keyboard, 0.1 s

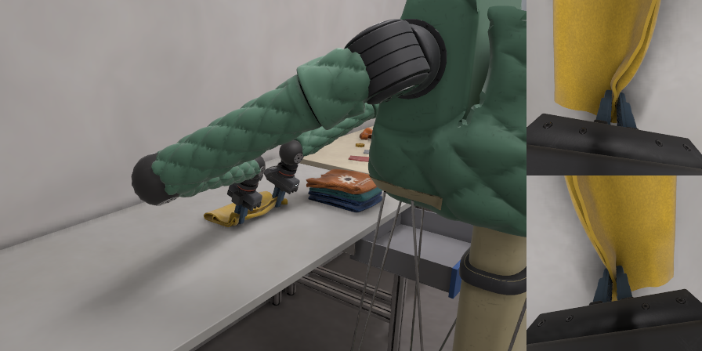R 49 652 1702, -25 96 16, -73 -29 62, 9. L -78 651 1548, -20 95 22, 74 30 -61, 10. Base. Camera 1473, 0 31 95, 100 0 0

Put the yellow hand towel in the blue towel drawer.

R> d1 r8 s1 x3 L> r8 s1 x2
